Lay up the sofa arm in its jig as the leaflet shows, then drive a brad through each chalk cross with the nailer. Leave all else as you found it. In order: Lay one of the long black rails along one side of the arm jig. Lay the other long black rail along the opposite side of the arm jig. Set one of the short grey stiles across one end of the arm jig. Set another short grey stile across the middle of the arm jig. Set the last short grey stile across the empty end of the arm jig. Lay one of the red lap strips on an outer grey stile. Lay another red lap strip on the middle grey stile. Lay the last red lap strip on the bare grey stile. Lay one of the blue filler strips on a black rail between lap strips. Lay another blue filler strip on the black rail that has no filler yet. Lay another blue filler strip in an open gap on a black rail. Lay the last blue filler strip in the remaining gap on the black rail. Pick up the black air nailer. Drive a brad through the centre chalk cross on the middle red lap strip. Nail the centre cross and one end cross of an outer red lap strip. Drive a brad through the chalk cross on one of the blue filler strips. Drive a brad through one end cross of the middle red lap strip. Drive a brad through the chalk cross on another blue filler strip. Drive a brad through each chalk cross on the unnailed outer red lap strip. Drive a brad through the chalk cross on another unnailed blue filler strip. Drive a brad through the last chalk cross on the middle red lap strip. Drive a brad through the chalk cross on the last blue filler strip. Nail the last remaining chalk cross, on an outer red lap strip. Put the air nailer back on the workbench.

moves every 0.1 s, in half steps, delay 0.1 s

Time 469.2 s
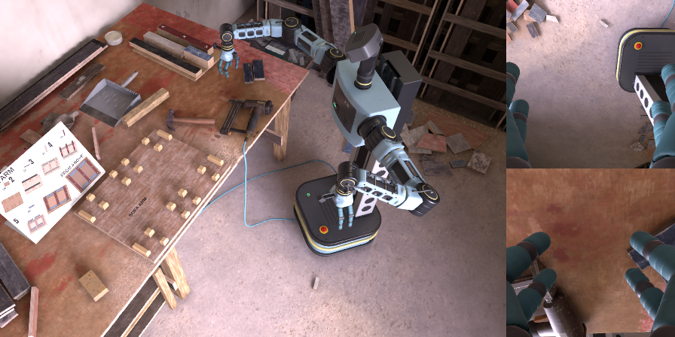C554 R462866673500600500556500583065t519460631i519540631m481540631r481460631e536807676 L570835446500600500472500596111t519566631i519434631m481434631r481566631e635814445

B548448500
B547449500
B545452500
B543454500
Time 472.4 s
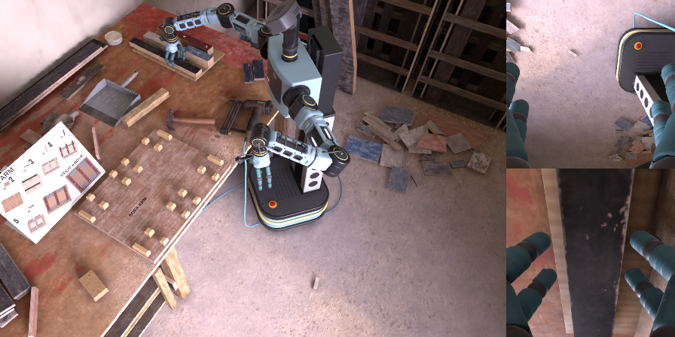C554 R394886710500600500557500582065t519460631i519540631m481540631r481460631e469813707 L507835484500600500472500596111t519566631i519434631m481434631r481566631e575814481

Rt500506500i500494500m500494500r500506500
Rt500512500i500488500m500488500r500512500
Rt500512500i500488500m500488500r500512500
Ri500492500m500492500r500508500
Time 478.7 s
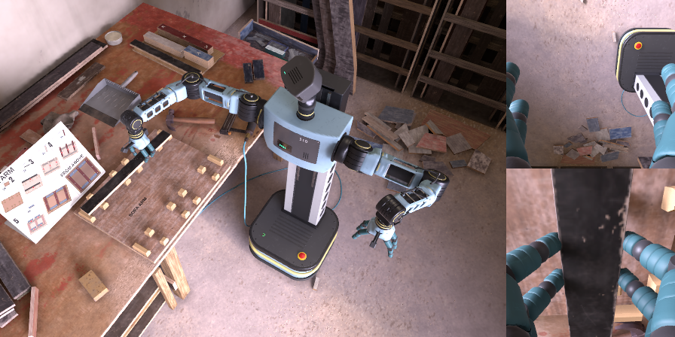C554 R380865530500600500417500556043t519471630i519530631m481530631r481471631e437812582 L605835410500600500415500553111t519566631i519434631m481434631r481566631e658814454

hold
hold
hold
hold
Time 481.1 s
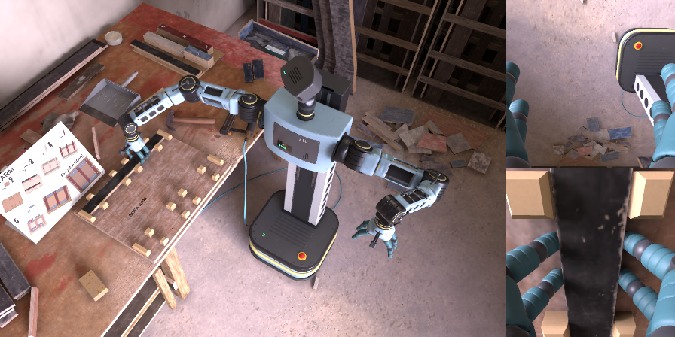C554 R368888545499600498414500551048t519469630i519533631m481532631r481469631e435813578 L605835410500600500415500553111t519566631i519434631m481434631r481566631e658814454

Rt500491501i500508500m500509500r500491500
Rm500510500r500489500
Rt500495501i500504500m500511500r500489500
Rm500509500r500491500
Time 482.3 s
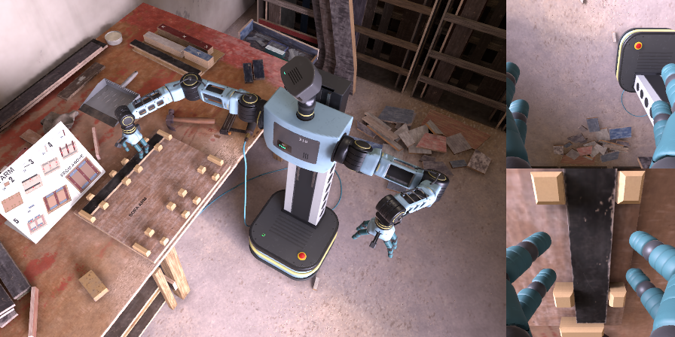C554 R368871545499600499416500554064t519460631i519540631m481541631r481460631e436812580 L605835410500600500415500553111t519566631i519434631m481434631r481566631e658814454

R501452504503546499500
R499474504503562499500
R499488504501574498500
R499496504500580500500
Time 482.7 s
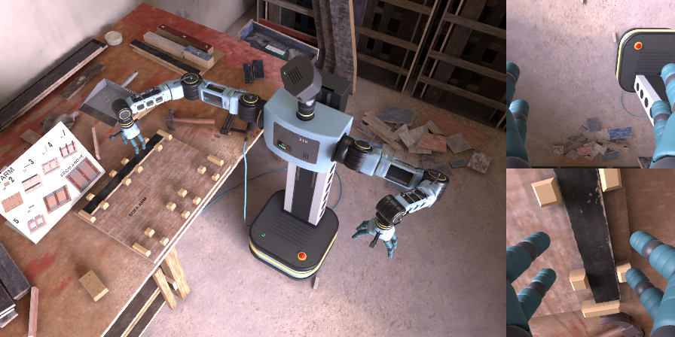C554 R368865546500600500436500577065t519459631i519540631m481541631r481459631e436811580 L605835410500600500415500553111t519566631i519434631m481434631r481566631e658814454

R501498504500582500500
R501498504500582500500
R501498504500580500500
R501498504500574500500
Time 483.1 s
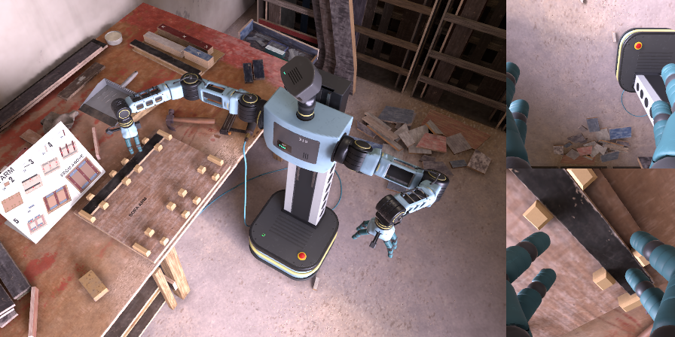C554 R367865546500600500477500597065t519459631i519540631m481540631r481459631e436811580 L605835410500600500415500553111t519566631i519434631m481434631r481566631e658814454

R499498502500562500500
R501500503500546500500
R501500503500528500500
hold
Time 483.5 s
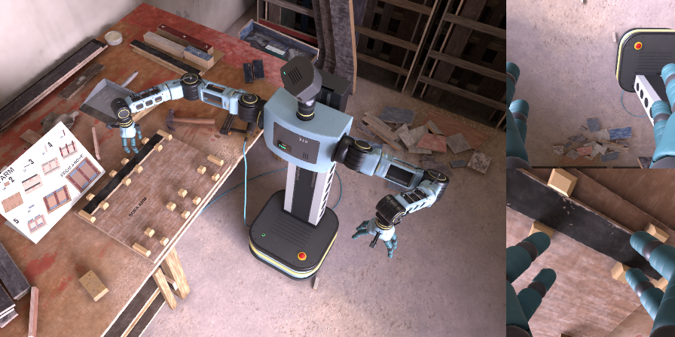C554 R367865547500600500507500600065t519459631i519540631m481540631r481459631e436811579 L605835410500600500415500553111t519566631i519434631m481434631r481566631e658814454

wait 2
R502498501
hold
B499500500
B492501500
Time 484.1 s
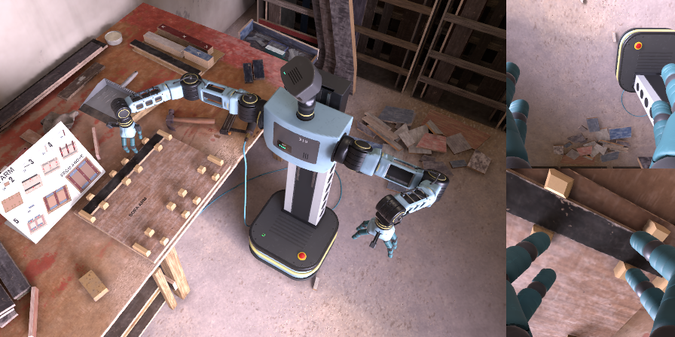C554 R367865547500600500509500600065t519459631i519540631m481540631r481459631e436811580 L605835410500600500415500553111t519566631i519434631m481434631r481566631e658814454

B478502501
B463503501
R509492511499500502500 B452504502
R508494509 B445504502
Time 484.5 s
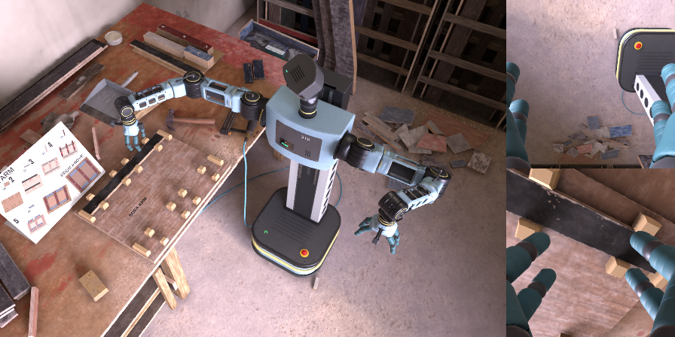C554 R373865555501600500509500600065t519459631i519540631m481540631r481459631e445811591 L612835419500600500415500553111t519566631i519434631m481434631r481566631e667814466

B443504502
B446504502
B455504502
B467503501
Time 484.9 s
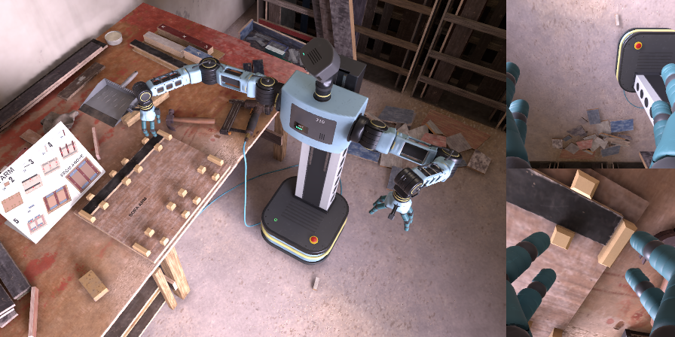C554 R388865574500600500508500600065t519459631i519540631m481540631r481459631e458811608 L627835440500600500415500552111t519566631i519434631m481434631r481566631e681814485

B482502500
B495498497
B500491487
B499481472
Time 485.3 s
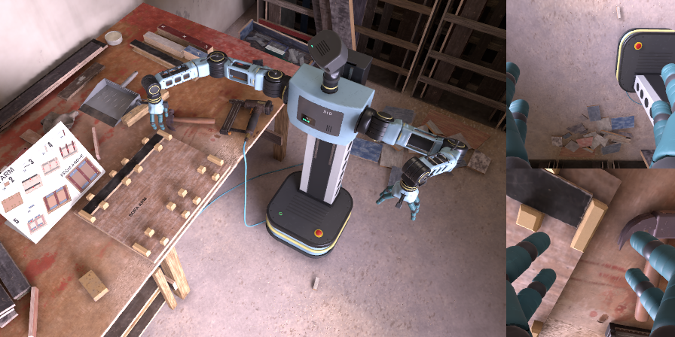C554 R392864580500600500508500600065t519459631i519540631m481540631r481459631e460811615 L631835445500600500415500553111t519566631i519434631m481434631r481566631e681814488

B496471457
B494463445
B492457437
B492453431
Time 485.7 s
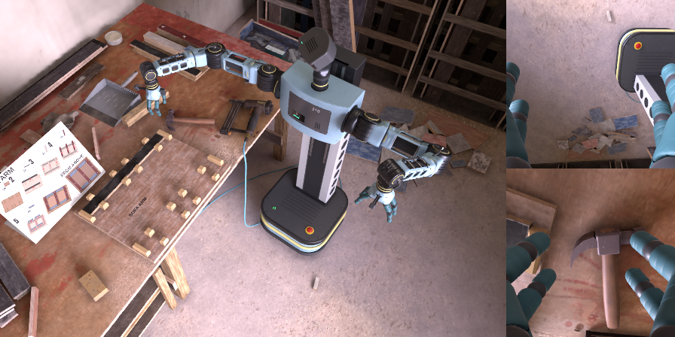C554 R385865615500600500522500597065t519459631i519540631m481540631r481459631e458811643 L602835448500600500423500564111t519566631i519434631m481434631r481566631e657814483

B492452428
B492452428
B492455432
B493460440
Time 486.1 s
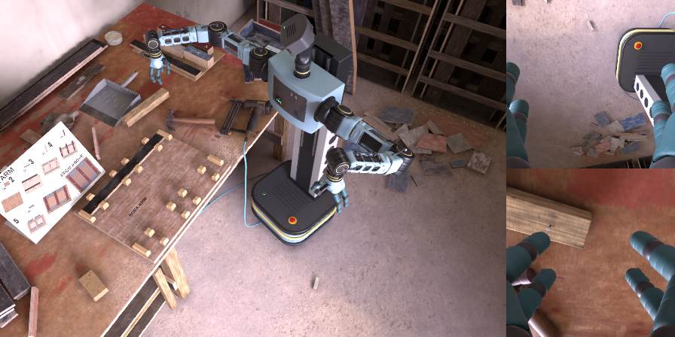C554 R384865670500600500543500590065t519459631i519540631m481540631r481459631e462811682 L561835460500600500438500579111t519566631i519434631m481434631r481566631e622814483

B494467450
B496475463
B498485477
B500494491
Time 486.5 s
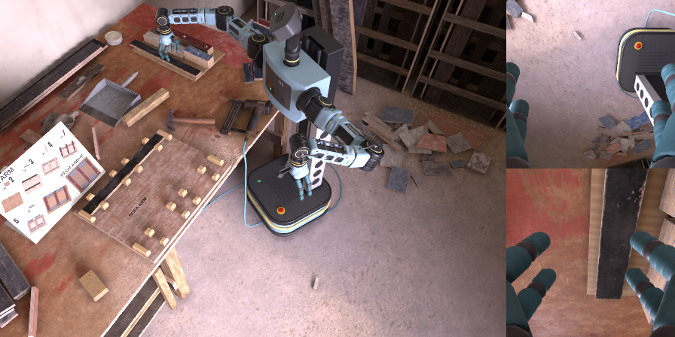C554 R391865706500600500555500584065t519459631i519540631m481540631r481459631e468811703 L537835474500600500450500587111t519566631i519434631m481434631r481566631e604814487

hold
hold
hold
hold
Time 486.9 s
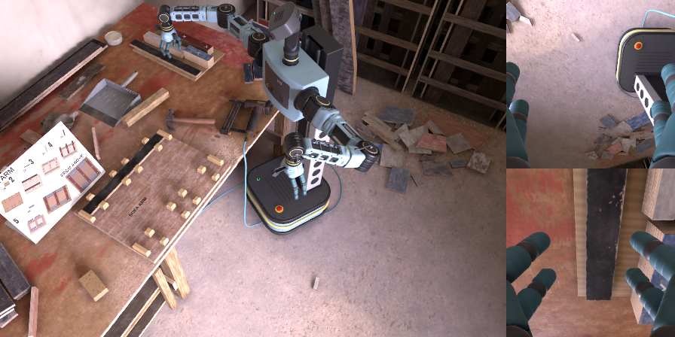C554 R392865706500600500555500583065t519459631i519540631m481540631r481459631e468811703 L536836473500600500450500587111t519566631i519434631m481434631r481566631e603814487

hold
hold
hold
R504500499
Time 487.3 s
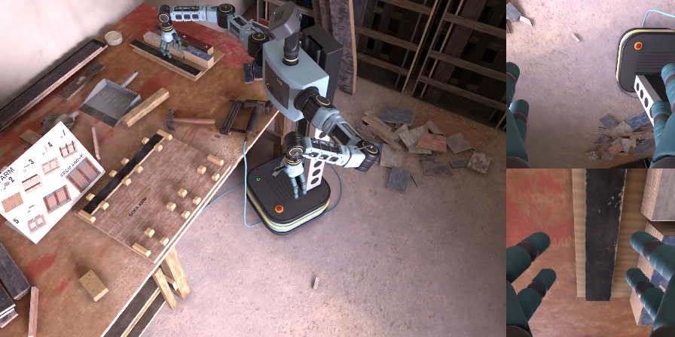C554 R392865707500600500555500583065t519459631i519540631m481540631r481459631e468811703 L536835474500600500451500587111t519566631i519434631m481434631r481566631e603814487

R509508506500502500500
R515522514
R515552516500504500500
R513582514
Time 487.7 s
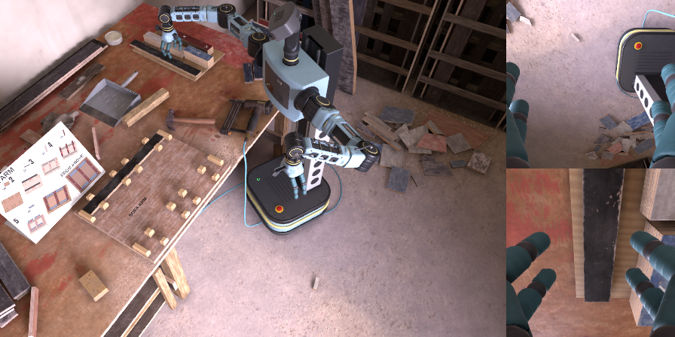C554 R393867708500600500556500583065t519459631i519540631m481540631r481459631e469812704 L536835474500600500451500587111t519566631i519434631m481434631r481566631e603814487

R510600508
R507602505
R505584503
R504560501
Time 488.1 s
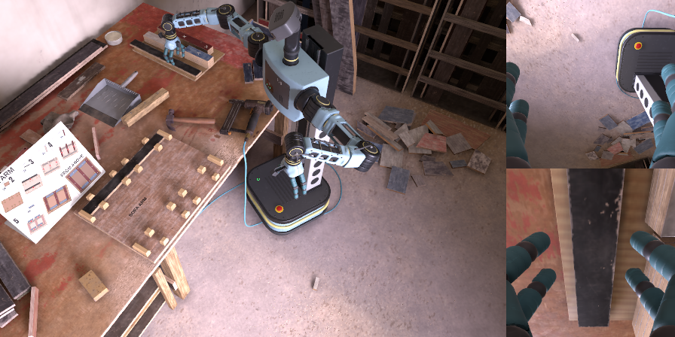C554 R394883710501600500557499582065t519459631i519540631m481540631r481459631e468813703 L536835474500600500451500587111t519566631i519434631m481434631r481566631e603814487

R504534501
hold
hold
Rt500506500i500494500m500494500r500505500
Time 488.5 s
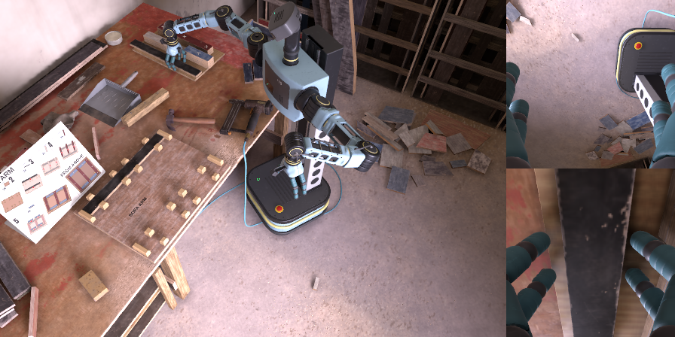C554 R394889710500600500557499582065t519459631i519540631m481540631r481459631e467813703 L536835474500600500451500587111t519566631i519434631m481434631r481566631e603814487

Rt500512500i500488500m500488500r500511500
Rt500512500i500488500m500488500r500511500
R500500500t500502500i500489500m500488500r500512500
R502500502t500507499i500490498m500490498r500511498
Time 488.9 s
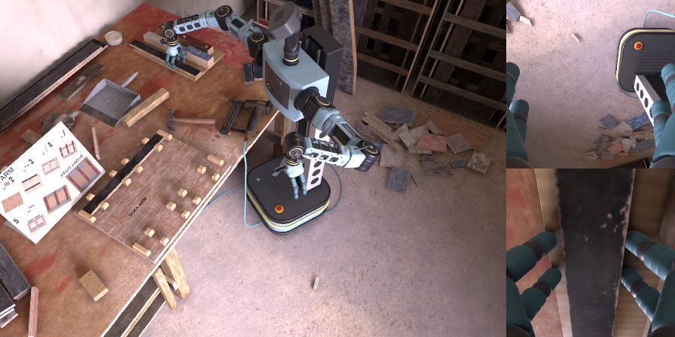C554 R394889709500600500557500582051t519466632i519532631m481532631r481466632e467813702 L536835474500600500450500587111t519566631i519434631m481434631r481566631e603814487

Rt500521494i500470490m500471490r500532489
Rt500533487i500455476m500456477r500550475
Rt500535485i500452472m500454473r500553470
hold
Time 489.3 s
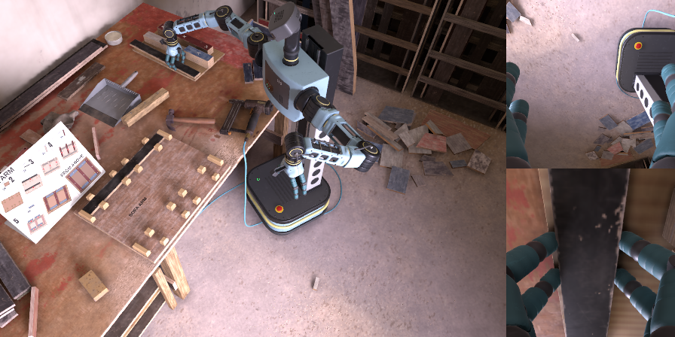C554 R394889709500600500557500582043t519469630i519528631m481527630r481467631e467813702 L536835474500600500450500587111t519566631i519434631m481434631r481566631e604814487

hold
R505486505
R505468505
R505434505
R502404500
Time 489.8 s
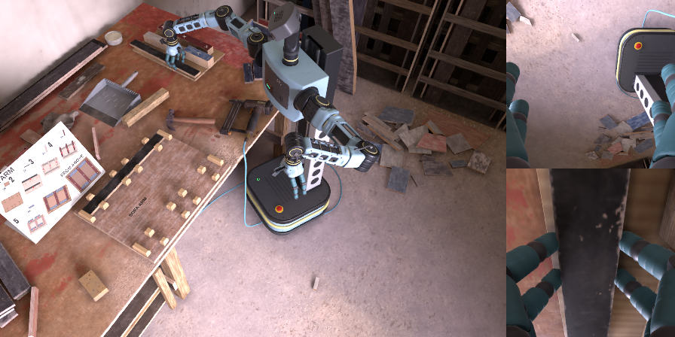C554 R394887710501600500557500582043t519469630i519528631m481527630r481468631e468813703 L536835474500600500451500587111t519566631i519434631m481434631r481566631e603814487

R503386493500498502500
R508384488500494502500
R520410474500484502500
R530442456500472500500
